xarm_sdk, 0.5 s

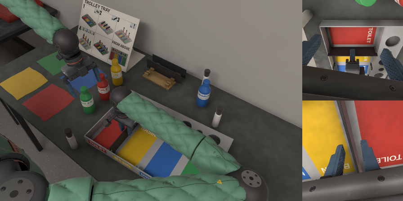R 523 -123 57, 0 0 -100, -10 100 0, 30. L 506 64 222, 2 -21 -98, 99 -13 5, 110. Base. Camera 121 -577 922, 52 41 -75, 62 -79 0
right.set_servo_cartesian([523.2, -122.9, 57.1, -179.8, 0.0, -174.5])
right.set_gripper_position(233)
left.set_servo_cartesian([506.2, 63.5, 222.4, 177.3, 11.8, 81.9])
left.set_gripper_position(850)
base.move(0.0, 0.0, 0.0)

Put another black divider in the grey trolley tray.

right.set_servo_cartesian([543.7, -116.7, 128.8, -179.7, 0.1, -171.5])
left.set_servo_cartesian([505.9, 63.7, 222.1, 177.3, 11.7, 81.9])
